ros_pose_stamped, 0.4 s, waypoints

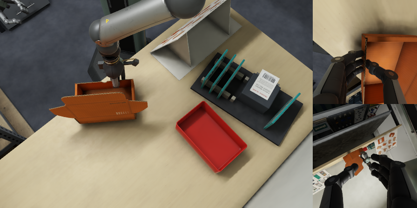R 239 -339 909, 17 95 -24, -87 26 42, 31, tips 0 -25 145, 23 23 147, 0 24 147, -23 24 146. L 442 168 882, 14 4 -99, 95 27 14, 0, tips 0 6 141, 23 -11 146, 0 -10 145, -23 -9 145. Base. Camera 848 434 1838, -34 -9 -94, -23 97 -1
right_pose: {position: {x: 0.2390, y: -0.3386, z: 0.9090}, orientation: {x: -0.361, y: 0.701, z: 0.489, w: 0.372}}
right_gripper: {position: 0.0313}
right_thumb: {thumb_x: 0.0000, thumb_y: -0.0253, thumb_z: 0.1447}
right_index: {index_x: 0.0230, index_y: 0.0234, index_z: 0.1465}
right_middle: {middle_x: 0.0000, middle_y: 0.0237, middle_z: 0.1466}
right_ring: {ring_x: -0.0230, ring_y: 0.0236, ring_z: 0.1464}
left_pose: {position: {x: 0.4424, y: 0.1680, z: 0.8822}, orientation: {x: 0.600, y: 0.797, z: 0.057, w: 0.042}}
left_gripper: {position: 0.0000}
left_thumb: {thumb_x: 0.0000, thumb_y: 0.0063, thumb_z: 0.1410}
left_index: {index_x: 0.0230, index_y: -0.0109, index_z: 0.1456}
left_middle: {middle_x: 0.0000, middle_y: -0.0103, middle_z: 0.1451}
left_ring: {ring_x: -0.0230, ring_y: -0.0093, ring_z: 0.1453}
base: {forward: 0.0000, left: 0.0000, turn_left: 0.000}

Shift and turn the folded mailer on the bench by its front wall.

right_pose: {position: {x: 0.2391, y: -0.3385, z: 0.9090}, orientation: {x: -0.361, y: 0.702, z: 0.489, w: 0.372}}
right_thumb: {thumb_x: 0.0000, thumb_y: -0.0251, thumb_z: 0.1445}
right_index: {index_x: 0.0230, index_y: 0.0238, index_z: 0.1466}
right_middle: {middle_x: 0.0000, middle_y: 0.0239, middle_z: 0.1461}
right_ring: {ring_x: -0.0230, ring_y: 0.0240, ring_z: 0.1465}
left_pose: {position: {x: 0.4507, y: 0.1986, z: 0.8808}, orientation: {x: 0.672, y: 0.737, z: 0.055, w: 0.048}}
left_thumb: {thumb_x: 0.0000, thumb_y: -0.0048, thumb_z: 0.1356}
left_index: {index_x: 0.0230, index_y: -0.0019, index_z: 0.1421}
left_middle: {middle_x: 0.0000, middle_y: -0.0036, middle_z: 0.1426}
left_ring: {ring_x: -0.0230, ring_y: -0.0035, ring_z: 0.1424}
base: {forward: 0.0001, left: 0.0002, turn_left: -0.001}
